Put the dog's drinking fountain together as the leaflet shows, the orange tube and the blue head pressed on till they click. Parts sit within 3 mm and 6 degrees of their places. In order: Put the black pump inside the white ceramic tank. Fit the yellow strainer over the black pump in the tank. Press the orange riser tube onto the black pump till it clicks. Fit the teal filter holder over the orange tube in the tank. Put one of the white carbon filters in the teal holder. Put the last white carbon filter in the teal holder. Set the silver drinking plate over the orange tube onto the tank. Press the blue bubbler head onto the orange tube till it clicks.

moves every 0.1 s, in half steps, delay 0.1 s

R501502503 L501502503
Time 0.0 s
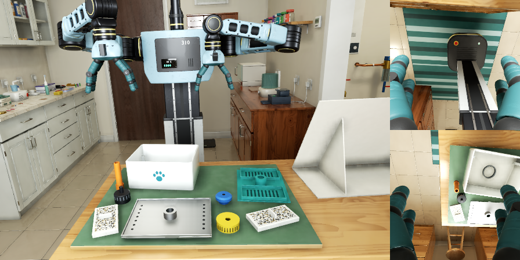C517 R435529457500600500600500501111t519434631i519566631m481566631r481434631e387491515 L515540512500600500400500499112t519566631i519434631m481434631r481566631e588502527

B503501496
B512502487
R500502500 B524503474
B534504463
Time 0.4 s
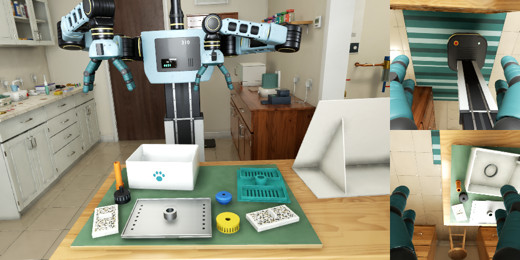C517 R432529456500600500600500498111t519434631i519566631m481566631r481434631e387491515 L514540509500600500400500501112t519566631i519434631m481434631r481566631e588502523

B541505455
B545506451
B545506451
B541505455
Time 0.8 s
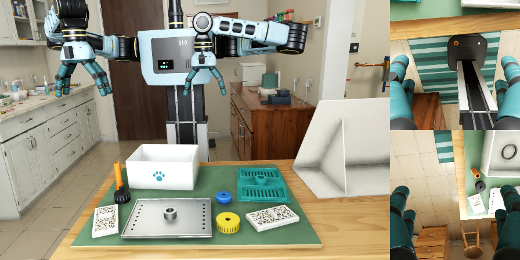C517 R416530443500600500599500485111t519434631i519566631m481566631r481434631e380491510 L504541485500600501401500515112t519566631i519434631m481434631r481566631e580502493

B534504463
B524504473
B513502486
hold
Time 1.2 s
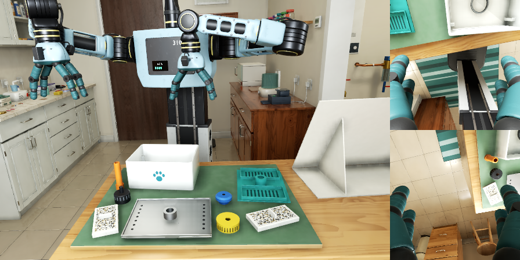C517 R402530438500600500597500475111t519434631i519566631m481566631r481434631e372491508 L494541470500600500403500525112t519566631i519434631m481434631r481566631e570502467

hold
hold
hold
hold
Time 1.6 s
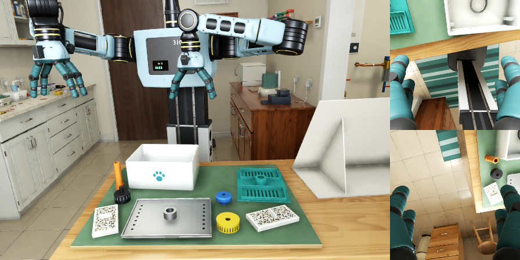C517 R403529439500600500597500475111t519434631i519566631m481566631r481434631e372491508 L495540471500600500403500525112t519566631i519434631m481434631r481566631e569502466

hold
hold
hold
hold
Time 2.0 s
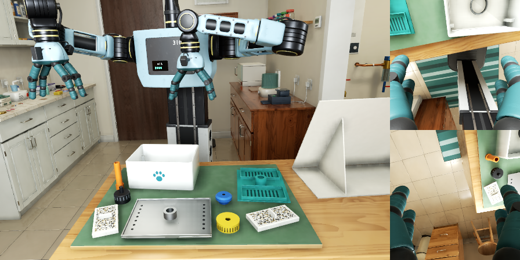C517 R402530438500600500597500475111t519434631i519566631m481566631r481434631e372491507 L494541470500600500403500525112t519566631i519434631m481434631r481566631e569502465

hold
hold
R509512497500498500500t500507500i500493500m500493500r500507500 L503506492500496500500t500493500i500507500m500507500r500493500
R522524493500494500500t500512500i500488500m500488500r500512500 L504512483500488500500t500488500i500512500m500512500r500488500
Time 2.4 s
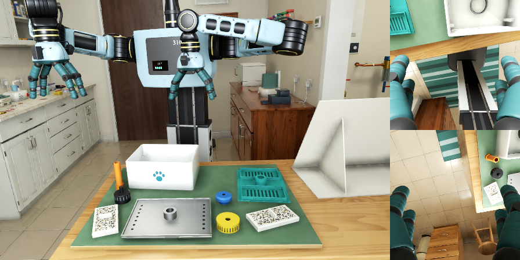C517 R403530438500600500597500475111t519435631i519565631m481565631r481435631e372491507 L495541470500600500403500524112t519565631i519435631m481435631r481565631e569502466

R542546485500486500500t500511500 L510520464500478500500t500488500i500512500m500512500r500488500
R560568476500480500500t500511499i500489499m500489499r500511499 L513530446500468500500t500489500i500511500m500511500r500489500
R575586469500476500500t500511500i500489500m500489500r500511500 L517536429497460501500t500489500i500511500m500511500r500489500
R582596462500474500500t500511500i500489500m500489500r500511500 L517540422497454501500t500489500i500511500m500511500r500489500
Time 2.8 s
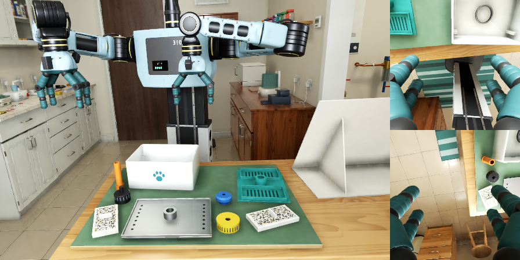C517 R411539434500600501599500484083t519451631i519551631m481551631r481449631e377494502 L496545462500600501400500509084t519549631i519449631m481449631r481551631e571504467

R586600462498474499500t500512500i500488500m500488500r500512500 L519542419497452501500t500489500i500511500m500511500r500489500
R588600463498472499500t500512500i500489500m500489500r500511500 L519544419497452501500t500490500i500511500m500511500r500489500
R587602465497472501500t500512500i500489500m500489500r500511500 L519544419497452501500t500496500i500506500m500506500r500494500
R585604464497472501500t500512500i500488500m500488500r500512500 L518544418497452501500t500484497i500524496m500524496r500476496
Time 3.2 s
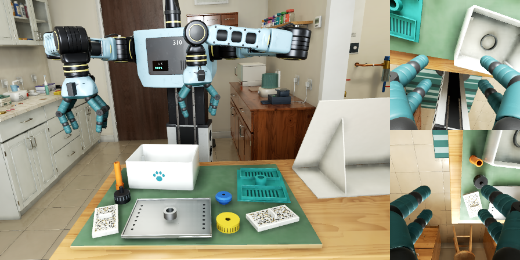C517 R424553428500600501600500498059t519463631i519539631m481539631r481461631e384499496 L499550450500600500401500485062t519538631i519460631m481460631r481540631e573506468

R583608464497474501500t500505500i500489500m500489500r500511500 L519542416497450501500t500496499i500506499m500506499r500494499
R577610466498476499500t500505500i500495500m500495500r500505500 L518542418497450501500t500485497i500523495m500523495r500477495
R566612470498478499500t500501500 L518542418497452501500t500507501i500492501m500492501r500508501
R554608479496482499500t500508499i500491498m500491498r500509498 L518542418497452501500t500507501
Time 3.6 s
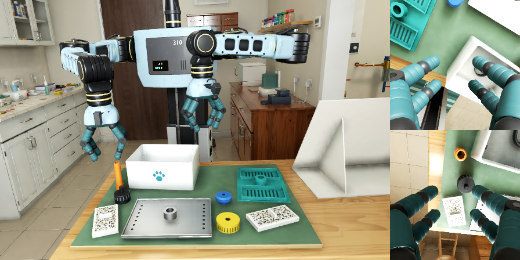C517 R438573421500600502599500514040t519472631i519529631m481529631r481471631e403510488 L502558434500600500411500455033t519527629i519477629m481477629r481523629e572509467

R533590487t500501500i500498500m500498500r500502500 L516542416496452499500
R516566494t500506499i500490498m500490498r500510498 L515544418496452499500
R504540501t500497500i500501500m500501500r500499500 L515544418494452501500
L515544418496450502500
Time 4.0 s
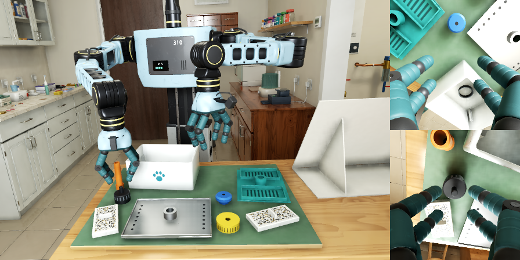C517 R443585419500600500598500519030t519477631i519523630m481523630r481477630e410516487 L505564421500600499424500435055t519536631i519465631m481465631r481535631e569511466

Ri500504501m500504501r500496501 L516546416496450502500
R499502502500500500500 L516546416497450501500
L515550418497452501500
L517552419497452501500
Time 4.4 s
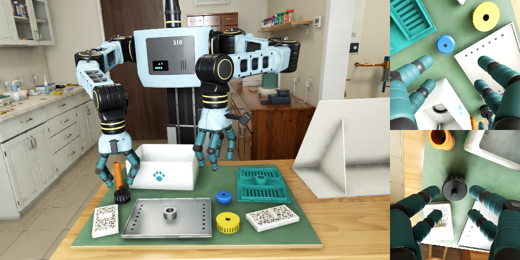C517 R443586419500600500598500519036t519473631i519526631m481526631r481474631e410517487 L509573406500600499448499415055t519536631i519465631m481464631r481536631e561515462

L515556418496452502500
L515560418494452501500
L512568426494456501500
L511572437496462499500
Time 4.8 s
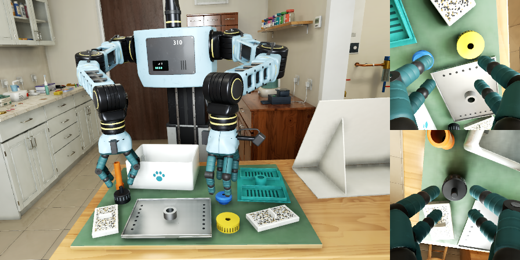C517 R443586419500600500598500519037t519473631i519526631m481526631r481474631e411517487 L511581393499600499470498405056t519536631i519464631m481464631r481536631e553517460

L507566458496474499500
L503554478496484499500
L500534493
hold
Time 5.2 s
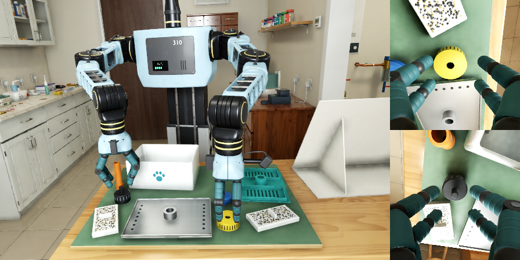C517 R443586419500600500598500519037t519473631i519526631m481526631r481474631e411517487 L512592386499600497484497401056t519536631i519464631m481464631r481536631e539522458

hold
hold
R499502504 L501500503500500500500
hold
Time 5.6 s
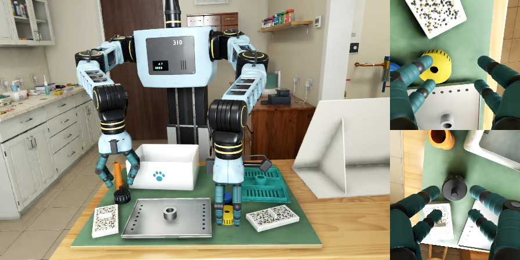C517 R443586419500600500598500519037t519473631i519526631m481526631r481474631e411517487 L513593386499600497485497401056t519536631i519464631m481464631r481536631e539522458

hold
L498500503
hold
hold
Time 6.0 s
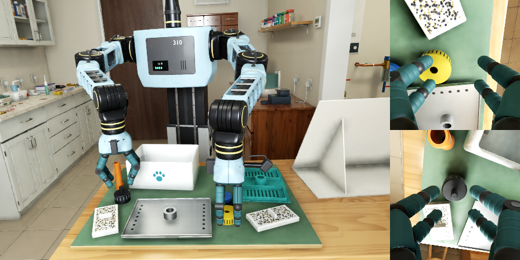C517 R443586419500600500598500519037t519473631i519526631m481526631r481474631e410517487 L513593386499600497485497401056t519536631i519464631m481464631r481536631e539522458

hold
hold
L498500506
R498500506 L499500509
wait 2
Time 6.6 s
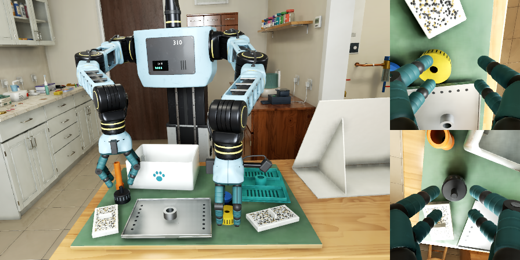C517 R443586419500600500598500519037t519473631i519526631m481526631r481474631e410517487 L512593386499600497485497401056t519536631i519464631m481464631r481536631e539522458

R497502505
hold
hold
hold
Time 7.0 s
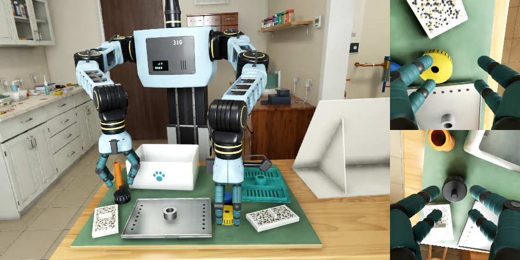C517 R443586420500600500598500519037t519473631i519526631m481526631r481474631e410517487 L512593386499600497485497401056t519536631i519464631m481464631r481536631e540522458

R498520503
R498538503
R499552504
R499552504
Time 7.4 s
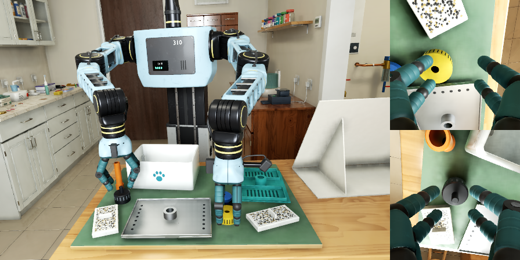C517 R443590420500600500598500519037t519473631i519526631m481526631r481474631e411518488 L513593386499600497485497401056t519536631i519464631m481464631r481536631e540522458

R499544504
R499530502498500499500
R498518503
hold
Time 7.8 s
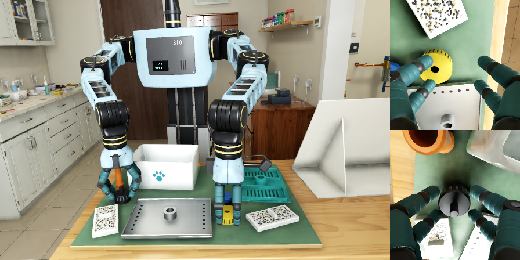C517 R443597420500600500598500519037t519473631i519526631m481526631r481474631e414522488 L513593386499600497485497401056t519536631i519464631m481464631r481536631e540522458

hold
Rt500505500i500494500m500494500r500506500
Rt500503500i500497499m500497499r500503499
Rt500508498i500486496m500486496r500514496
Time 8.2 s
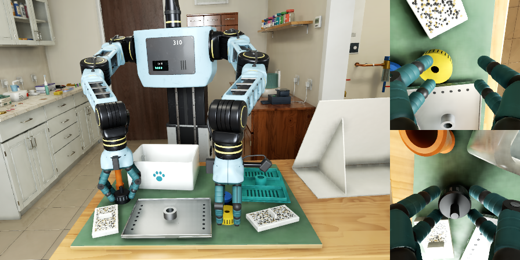C517 R443597420500600500598500519032t519475631i519524631m481524631r481476631e414522488 L513593386499600497485497401056t519536631i519464631m481464631r481536631e540522458

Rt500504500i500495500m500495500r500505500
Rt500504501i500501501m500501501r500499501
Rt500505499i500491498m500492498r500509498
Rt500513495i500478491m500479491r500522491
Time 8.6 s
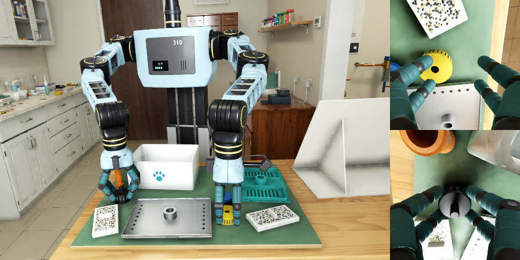C517 R443597420500600500598500519026t519479631i519521631m481521631r481478631e414522488 L512593386499600497485497401056t519536631i519464631m481464631r481536631e540522458

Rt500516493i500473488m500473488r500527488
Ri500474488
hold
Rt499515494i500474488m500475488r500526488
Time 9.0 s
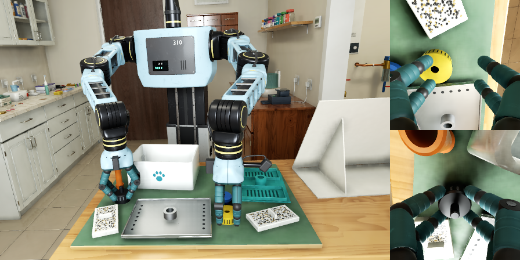C517 R443598420500600500598500519022t519481630i519519630m481519630r481481630e414522488 L513593386499600497485497401056t519536631i519464631m481464631r481536631e540522458

Ri500473487
Rm500474488
Rt499516493i500472486m500473487r500527487
hold
R499492504i500471486m500472486r500528486 L499496509500498500500
R499480504 L500488514500494500500
R499454504 L499478526503486499500
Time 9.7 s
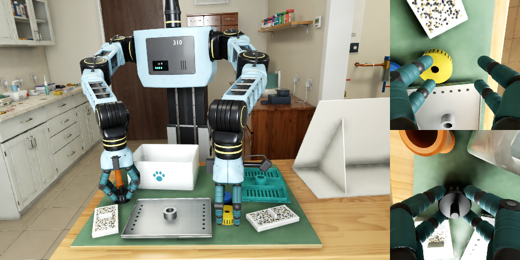C517 R443597420500600500598500519021t519481630i519519630m481518630r481481630e413522488 L512593386499600497485497401056t519536631i519464631m481464631r481536631e541522458

R501424503 L498466538504478501500
R503400509500496500500 L499470543506474499500
R512388518500492500500 L500490539506478499500
R525394534503484499500 L500512529504484501500
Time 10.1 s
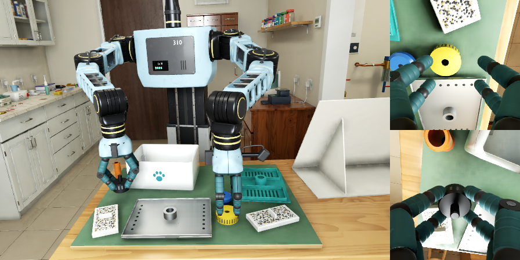C517 R443584420500600499598500520021t519481630i519519630m481518630r481481630e407514488 L512588392500600499497499400056t519536631i519464631m481464631r481536631e549521459

R543408551503476499500 L500528517503492499500
R557430568503468499500 L500530507
R570452585502460501500 L499520504
R581474594503456499500
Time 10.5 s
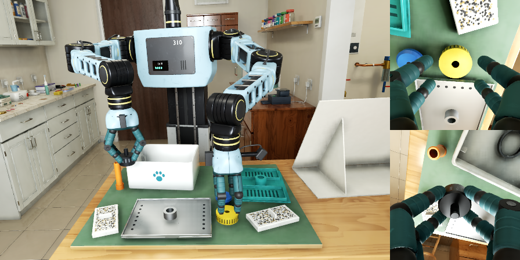C517 R450570428500600500594500533021t519481630i519519630m481518630r481481630e402508488 L513592394500600500502500400056t519536631i519464631m481464631r481536631e549522460

R586490600504452501500
R583502595504454501500
R575512585503460499500
R558522567503468499500
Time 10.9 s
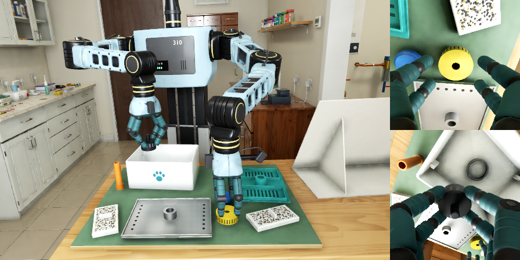C517 R462568442499600500584500554021t519481630i519519630m481518630r481481630e402507488 L513593394500600500502500400056t519536631i519464631m481464631r481536631e549523460

R537528545
R519526525503488499500
R507518512
R501508506501498498500
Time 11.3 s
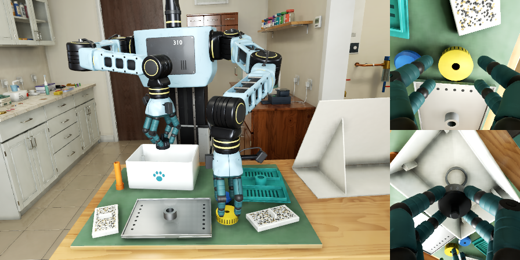C517 R470571450499600501576500565021t519481630i519519630m481518630r481481630e405508487 L513593394500600500502500400056t519536631i519464631m481464631r481536631e549523460

hold
hold
R498522503497500498500
R497546505495500497500
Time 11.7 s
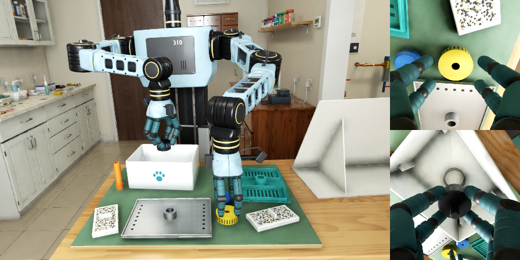C517 R471572450500600502575499566021t519481630i519519630m481518630r481481630e405509488 L513593394500600500502500400056t519536631i519464631m481464631r481536631e549523460

R497572505
R498586503
R499586502
R499578502
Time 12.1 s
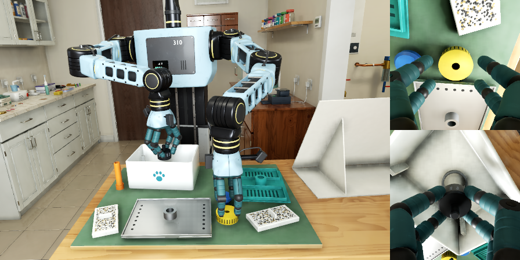C517 R471584450501600500575499566021t519481630i519519630m481518630r481481630e405515488 L513593394500600500502500400056t519536631i519464631m481464631r481536631e549523460

R498560503
R498544503
R498532503
R498528503
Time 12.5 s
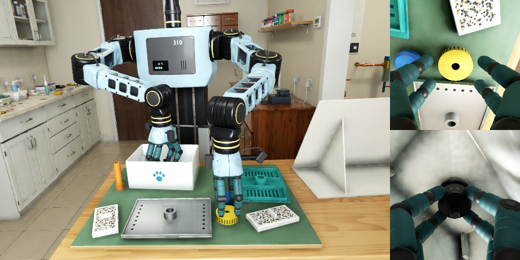C517 R470593450501600500575499566021t519481630i519519630m481518630r481481630e406519489 L513593394500600500502500400056t519536631i519464631m481464631r481536631e549523460

hold
R499510502
hold
hold
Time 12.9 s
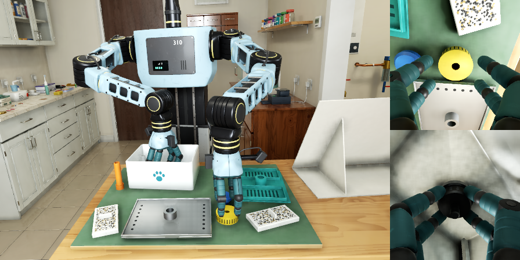C517 R470596450501600500575499566021t519481630i519519630m481518630r481481630e407521489 L513593394500600500502500400056t519536631i519464631m481464631r481536631e549523460

Rt499512496i501478490m501479491r501522491 L499514502
Rt500504499i500492498m500492498r500508498 L500526500
R499500502t500499500i500501500m500501500r500499500 L500534500
Rt500497500i500503500m500503500r500497500 L499532502499500502500
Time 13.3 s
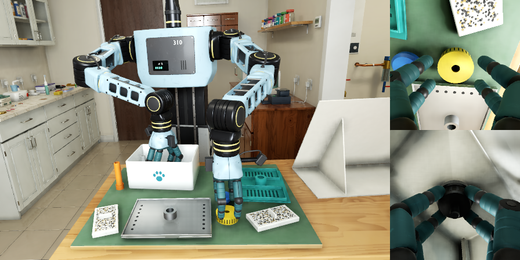C517 R470596450501600500575499566024t519480630i519520630m481519630r481480631e407521489 L513596394500600500502500400056t519536631i519464631m481464631r481536631e547524460

R499500502t500495500i500505500m500505500r500495500 L498524503
Rt500491500i500509500m500510500r500491500 L499516504t500494500i500506500m500506500r500494500
Rt499491501i500510500m500511500r500490500 L501510503t500488500i500512500m500512500r500488500
Rt499495501i500506500m500507500r500494500 L501506503t500488500i500512500m500512500r500488500
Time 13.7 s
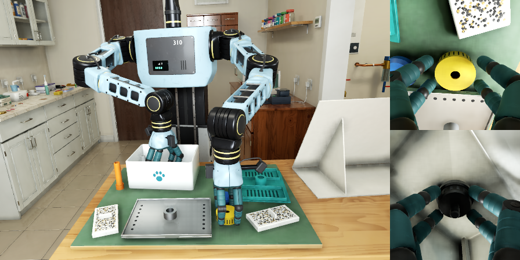C517 R470596450501600500575499566037t519473630i519526631m481526631r481474631e407521489 L513599394499600500502500400051t519533631i519467631m481467631r481533631e547525460

Rm500502501 Lt500498500i500503500m500503500r500497500
L498502503t500493498i500513497m500513497r500487497
Lt500485495i500525491m500525491r500475491
Lt500479493i500532487m500532487r500468487
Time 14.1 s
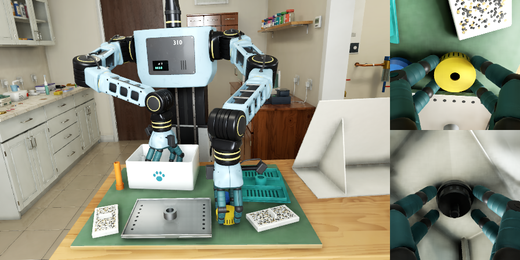C517 R470596450501600500575499566044t518470631i519530631m481530631r481470631e407521489 L513599394499600500502500400037t519527631i519474631m481473631r481527631e547525460

hold
hold
R498488503 L501488503
R497472505 L499472504500498500500
R492442504500498500500 L493442510500496500500
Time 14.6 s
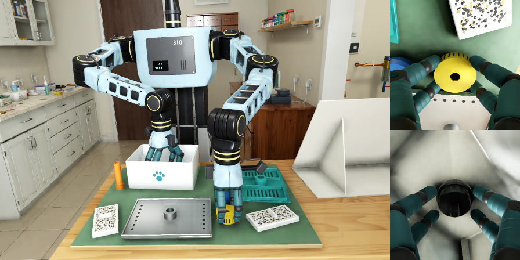C517 R470594450501600500575499566044t518470631i519530631m481530631r481470631e406520489 L513598394500600500502500400034t519525630i519475631m481475631r481526631e548525460

R484418506500496500500 L485418521500494500500
R469402510500490500500 L473404540500488500500e542454499
R453400516500484500500t500505500i500496500m500494499r500504500 L460402558500482500500e542454502
R432414521500478500500 L446412575501476498500e532462503
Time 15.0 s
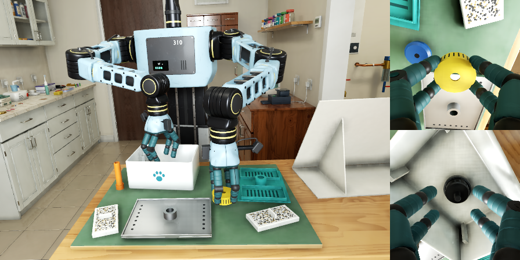C517 R467582451501600499573500568044t518470631i519530631m481530631r481470631e402514489 L510586397499600499507499400034t519525630i519475631m481475631r481526631e553521460

R411436527500472500500t500505500r500504500 L436426587503470499500e522472503
R394462531502464501500i500496500m500498500r500504500 L429442597503466499500e513482502
R380484534502460501500t500505499i500492499m500492499r500508499 L424456603502464501500e506484499
R373500537502458501500t500501500i500498500m500499500r500502500 L422468607502464501500
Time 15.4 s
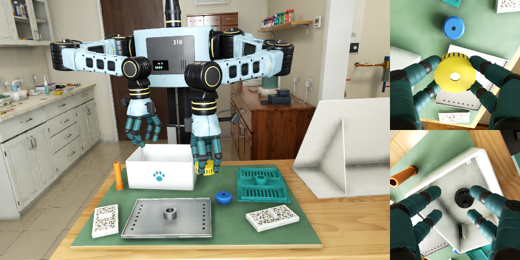C517 R453571455501600499561500579034t518475631i519526631m481524631r481474631e389508493 L500574411500600499523499403034t519525630i519475631m481475631r481526631e558516461

R373512537502458501500t500507499i500491498m500490498r500509498e405488571 L421476608502464501500
R386524536501460503500t500499501i500502501m500503501r500499501 L420482610503462499500
R404536531501466503500i500502501r500498501 L421486611503462499500
R432540521501476503500 L421492611503462499500
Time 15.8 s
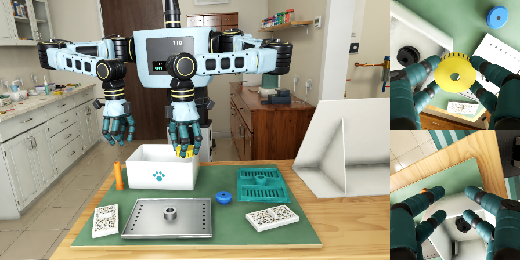C517 R431574461501600499538501592028t518478631i519522630m481521631r481478631e370507507 L485569431500600499546499411034t519525630i519475631m481475631r481526631e556515460

R459540513 L423500609502462501500
R483528508502494501500 L430512598502466501500
R495516504 L443522580502472501500
L463530554502482501500
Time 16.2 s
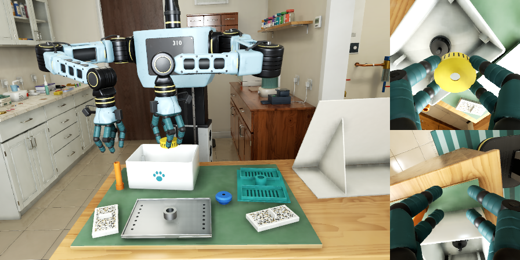C517 R426579463501600500533500594031t518477631i519524631m481524631r481476631e368509510 L473570446500600499563499422034t519525630i519475631m481475631r481526631e549517459

L477532533
L491526516502496501500
L497514508
hold
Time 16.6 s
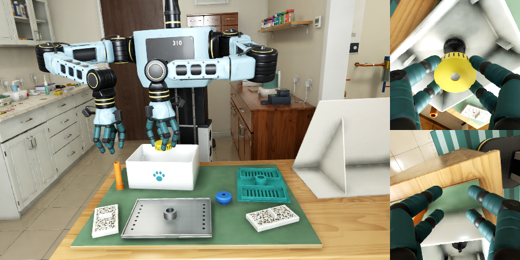C517 R426579463501600500533500594031t518477631i519524631m481524631r481476631e368509510 L470574450500600499566499425034t519525630i519475631m481475631r481526631e546520459

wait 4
R502502501 L503502499
hold
hold
R502502501 L502502501
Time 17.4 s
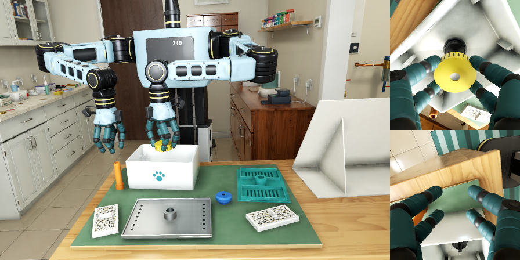C517 R426579462501600500533500594031t518477631i519524631m481524631r481476631e368509510 L470574450500600500566500425034t519525630i519475631m481475631r481526631e547520459

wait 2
L501524503
L499546504498500499500
L499568504
L501574503
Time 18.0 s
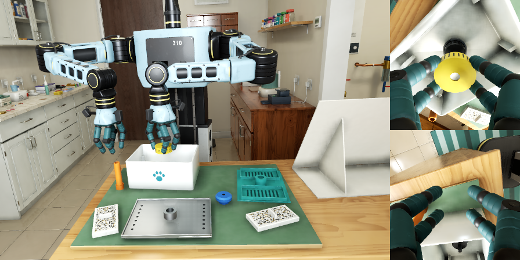C517 R426579462501600500533500594031t518477631i519524631m481524631r481476631e368509510 L470577450500600500566500425034t519525630i519475631m481475631r481526631e546521459

L501570503
L502558501
L502546501
L502536501t499482494i501530487m501530487r501469487
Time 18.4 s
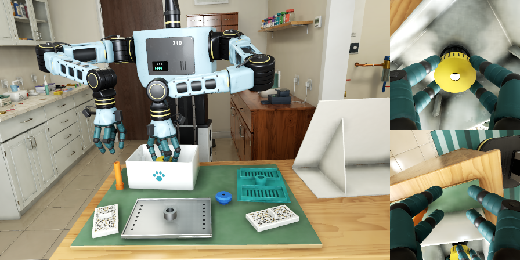C517 R426579462501600500533500594031t518477631i519524631m481524631r481476631e368509510 L470589450501600499566499425034t519525630i519475631m481475631r481526631e545526460

L501530503i501530487m501530487r501469487
L501526503i501530487m501530487r501469487
L499520502i501530487m501529487r501469487
L502516501i501530487m501529487r501469487
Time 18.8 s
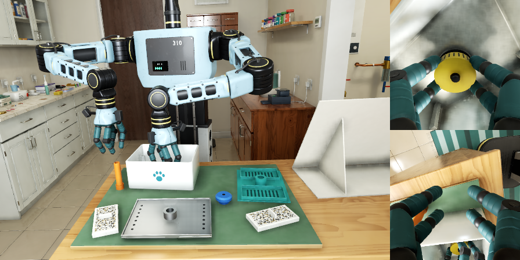C517 R426579462501600500533500594031t518477631i519524631m481524631r481476631e368509510 L470594450501600499566499425034t519525630i519475631m481475630r481526631e545528461

L502512501i501530488m501529488r501469487
Li501530488m501529488r501469487
Li501530488m501529488r501469487
Li501530487m501529488r501469487
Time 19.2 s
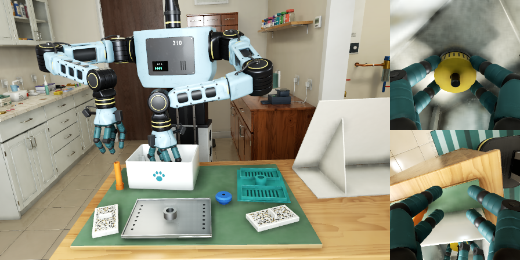C517 R426579462501600500533500594031t518477631i519524631m481524631r481476631e368509510 L470596450500600499566499425034t519525630i519475630m481475630r481526631e545529461

Li501530487m501529488r501469487
Li501529488m501529488r501469487
R504496498 Lt500491497i501516495m501515495r501484495
R506488492 Lt500499500i500500501m500499500r500499500
R514478476 L501502503t500502500i500498500m500498500r500502500
R527472453 L501500503t500504500i500496500m500496500r500504500
R540468431 L502492501t500509500i500491500m500491500r500508500
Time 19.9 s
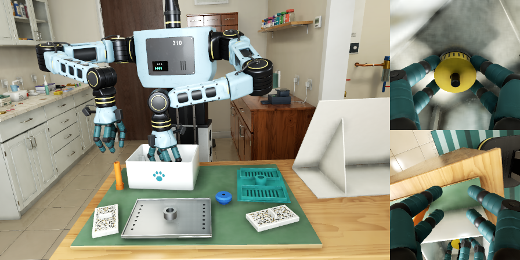C517 R427577461501600500533500594031t518477631i519524631m481524631r481476631e369508509 L470596450500600499566499425038t519527630i519473631m481473630r481528631e545529461

R550468413 L503476499t499510501i500490500m500490500r500509500
R554470406 L508450498500498500500t499507501i500493500m500493500r500506500
R552476410 L518420498500496500500t500502500i500497500e523456491
R545492424 L533400494500490500500
